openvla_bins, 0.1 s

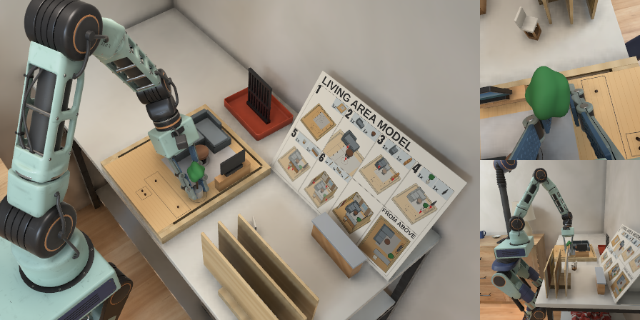R -107 67 1316, 31 82 49, -74 52 -42, 25. Base. Camera 1143, 1 -61 -79

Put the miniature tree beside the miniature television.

128 129 129 128 128 128 0 128 128 128
